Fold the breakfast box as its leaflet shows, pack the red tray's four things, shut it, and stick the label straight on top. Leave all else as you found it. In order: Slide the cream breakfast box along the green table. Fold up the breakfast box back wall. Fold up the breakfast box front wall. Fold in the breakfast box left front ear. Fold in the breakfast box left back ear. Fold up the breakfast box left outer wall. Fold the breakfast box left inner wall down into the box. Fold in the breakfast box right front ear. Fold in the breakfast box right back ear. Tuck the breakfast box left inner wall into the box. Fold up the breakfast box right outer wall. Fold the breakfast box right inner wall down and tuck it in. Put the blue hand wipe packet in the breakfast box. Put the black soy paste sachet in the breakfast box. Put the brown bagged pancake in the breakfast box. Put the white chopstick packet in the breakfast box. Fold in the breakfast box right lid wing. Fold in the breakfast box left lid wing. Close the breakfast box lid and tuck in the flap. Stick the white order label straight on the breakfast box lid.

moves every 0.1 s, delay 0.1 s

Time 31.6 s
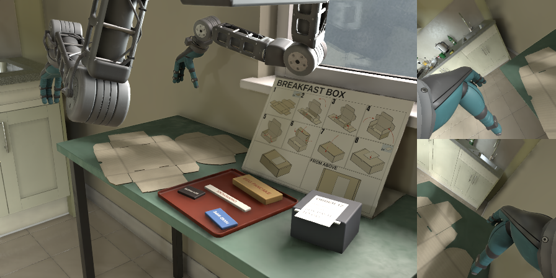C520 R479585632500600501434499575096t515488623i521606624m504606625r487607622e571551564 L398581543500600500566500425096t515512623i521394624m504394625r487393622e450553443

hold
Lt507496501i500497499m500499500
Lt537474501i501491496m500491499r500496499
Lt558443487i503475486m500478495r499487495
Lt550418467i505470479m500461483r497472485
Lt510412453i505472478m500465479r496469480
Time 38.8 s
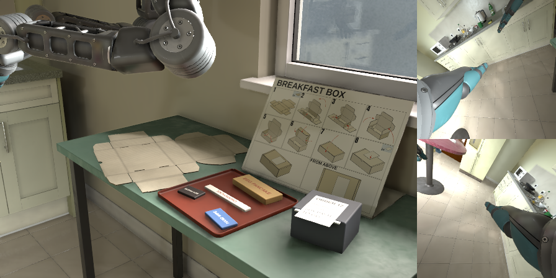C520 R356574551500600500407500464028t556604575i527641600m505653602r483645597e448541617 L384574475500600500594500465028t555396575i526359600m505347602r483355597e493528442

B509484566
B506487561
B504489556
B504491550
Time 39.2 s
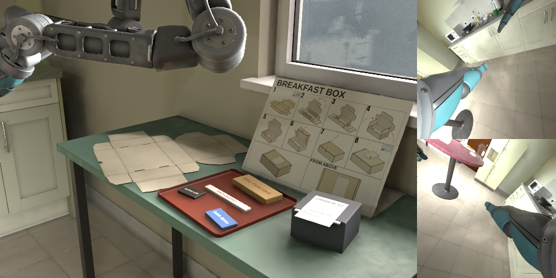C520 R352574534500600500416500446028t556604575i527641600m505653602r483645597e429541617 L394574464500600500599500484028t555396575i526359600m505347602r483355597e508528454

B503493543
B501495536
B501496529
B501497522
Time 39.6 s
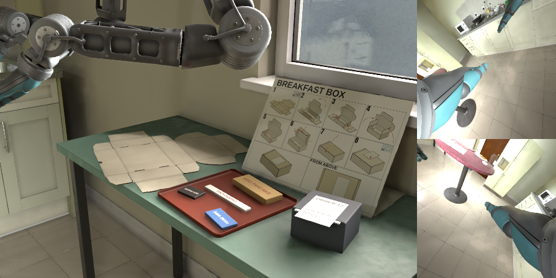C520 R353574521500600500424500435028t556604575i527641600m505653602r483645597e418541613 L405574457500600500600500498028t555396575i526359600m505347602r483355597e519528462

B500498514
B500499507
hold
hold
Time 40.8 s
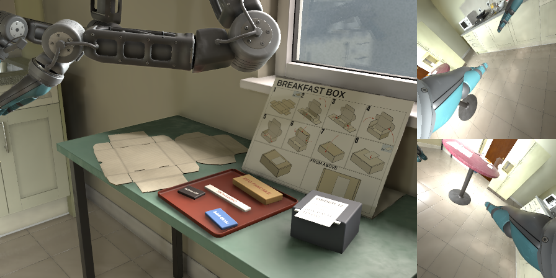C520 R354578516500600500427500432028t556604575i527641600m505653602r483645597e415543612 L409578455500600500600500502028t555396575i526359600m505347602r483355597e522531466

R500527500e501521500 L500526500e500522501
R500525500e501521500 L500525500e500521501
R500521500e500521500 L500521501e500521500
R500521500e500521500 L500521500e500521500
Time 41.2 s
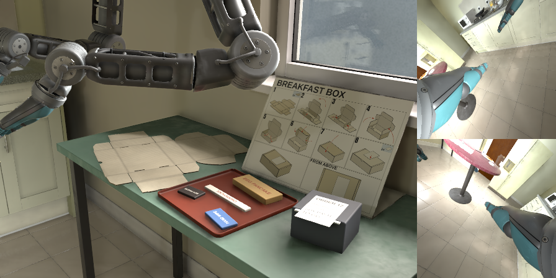C520 R354588516500600500427500432028t556604575i527641600m505653602r483645597e415552612 L409589455500600500600500502028t555396575i526359600m505347602r483355597e522540466

R500522500e500521500 L500521500e500521500
R500521500e500521500 L500521500e500521500
R500520500e500521500 L500520500e500521500
R500519500e500521500 L500520500e500521500
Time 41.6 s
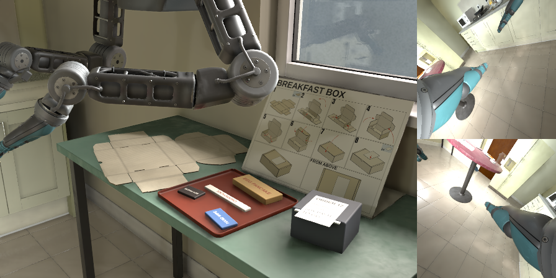C520 R354598516500600500427500432028t556604575i527641600m505653602r483645597e415561612 L409598455500600500600500502028t555396575i526359600m505347602r483355597e522549466

R500520500e500521500 L500520500e500521500
R500521500e500521500 L500521500e500521500
R500521500e500521500 L500520500e500521500
R500519500e499521500 L500519500e500520499
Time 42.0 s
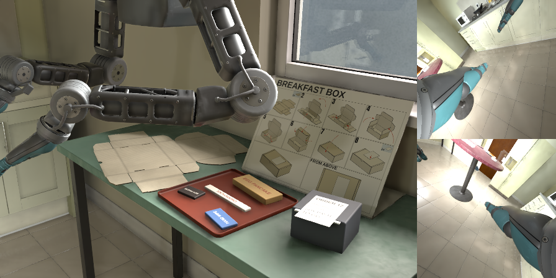C520 R354607516500600500427500432028t556604575i527641600m505653602r483645597e415570612 L409607455500600500600500502028t555396575i526359600m505347602r483355597e522558466

R500515500e499521500 L500515500e500520499
R500508500e499514500 L500508500e500514499
hold
hold
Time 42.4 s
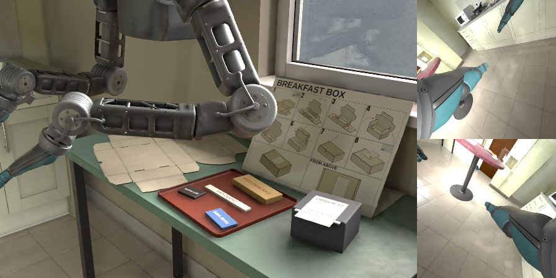C520 R355612516500600500427500432028t556604575i527641600m505653602r483645597e415578612 L409612455500600500600500502028t555396575i526359600m505347602r483355597e522566466

hold
hold
R500501500 L500501500
R501501502500499500500 L502501502
R504501505500497500500 L506502506500502500500
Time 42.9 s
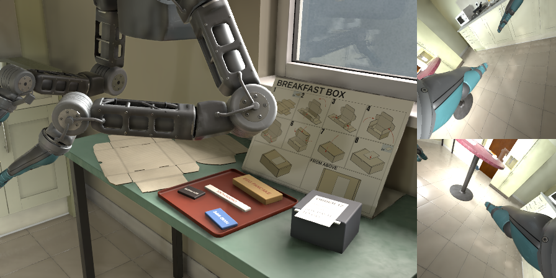C520 R354612516500600500427500432028t556604575i527641600m505653602r483645597e415578612 L409612455500600500600500502028t555396575i526359600m505347602r483355597e522566466

R508503511500494500500 L512503513500504500500
R512504518499490500500 L519505521500505501500
R516505525499487500500 L525507528500507501500
R520506531499484499500 L530508534501509501500
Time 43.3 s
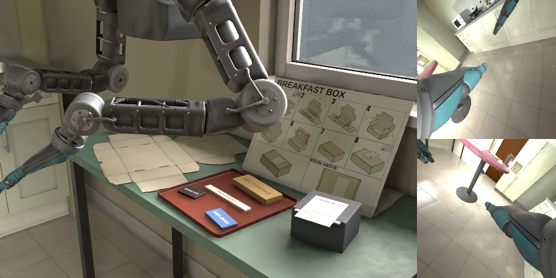C520 R358613522500600499435499424028t556604575i527641600m505653602r483645597e415577619 L415613462499600500600501496028t555396575i526359600m505347602r483355597e528564467

R522507532499483499500 L533508537501510501500
R522507533498482499500 L534509538501510501500
R522507534498482499500 L535509538501510501500
R522506534499482499500 L534509538501510501500
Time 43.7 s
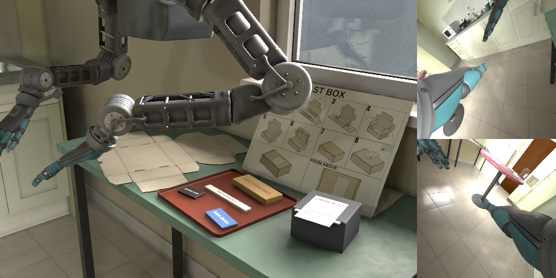C520 R369616538501600497461498408028t556604575i527641601m505653602r483645597e413567644 L431617480497600502598503480028t555396575i526359600m505347602r483355597e544553470

R522506533499482499500 L534509538500510501500
R521506533499482500500 L534509538500510501500e521479508
R521506534499482500500 L534509538501510501500e518479507
R522507533499482499500 L534509538501510501500e515480504
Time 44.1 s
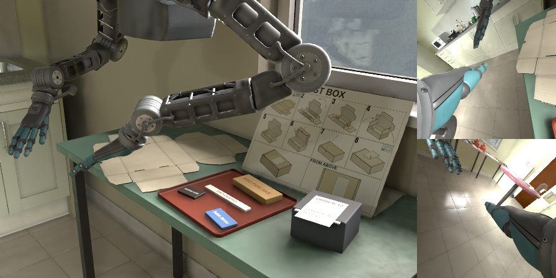C520 R377618550502600496484497401028t556604575i527641601m505653602r483645597e409556658 L444621495496600502594505467028t555396575i526359600m505347602r483355597e551545472

R522507533499482499500 L533509537500510501500
R522507533499482499500 L533510538501510501500
R522507533499482499500 L534510538501510501500
R522507533499482499500 L534510537501510501500
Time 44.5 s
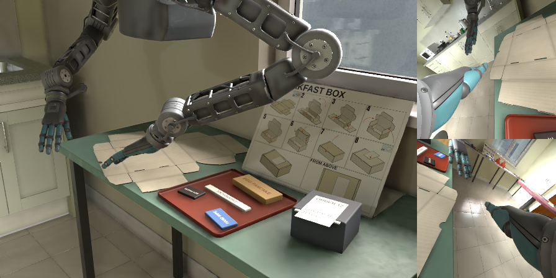C520 R387621565504600495511495401028t556604575i527641601m505653602r483645597e399537669 L459625512494600504588507453028t555396575i526359600m505347602r483355597e557537474

R522507533499482499500 L534510538501510501500
R522507533499482499500 L533511538501510501500
R522508533499482500500 L534511538500510501500
R522508533499482500500 L534510537500510501500
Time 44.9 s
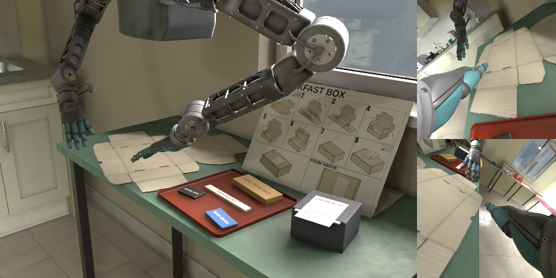C520 R397624579506600495537493407028t556604575i527641601m505653602r483645597e390522672 L473629528493600506580509441028t555396575i526359600m505347602r483355597e560533476

R523508533499481499500 L533509538501510501500
R522507533498481499500 L531509536501509501500
R522507533498482499500 L528509532501508501500
R522508533499482500500 L524507527501507500500
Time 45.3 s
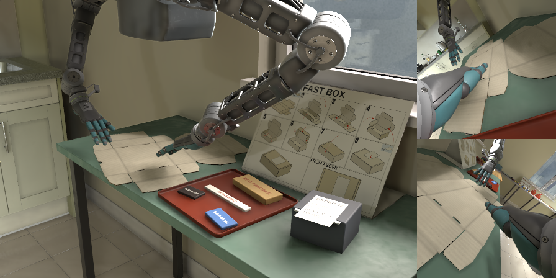C520 R406628594507600494561491421028t556604575i527641601m505653602r483645597e387516672 L488633545492599508571511430028t555396575i526359600m505347602r483355597e562531479

R522508532499481500500 L517505519500505500500
R522508533499481500500 L510503510500503500500
R522508533499482500500 L505502505501502500500
R522507533499482499500 L501501501
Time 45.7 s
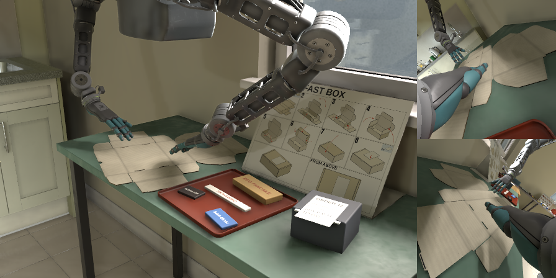C520 R416631608509599495580490441028t556604575i527641601m505653602r483645597e387513673 L494635552492599508566511425028t555396575i526359600m505347602r483355597e562532482

R521507531499483499500
R518506528500485500500
R515505521500488500500
R510503514500492500500
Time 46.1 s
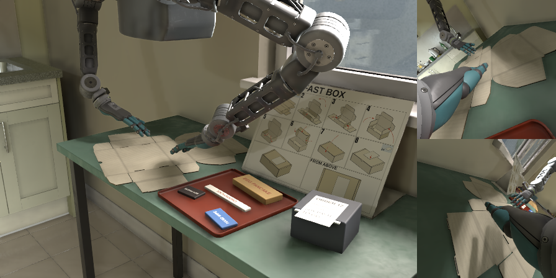C520 R425634621510599496592489462028t556604575i527641601m505653602r483645597e387512673 L494635552492599509565512425028t555396575i526359600m505347602r483355597e562532481

R506502509500495500500
hold
hold
hold
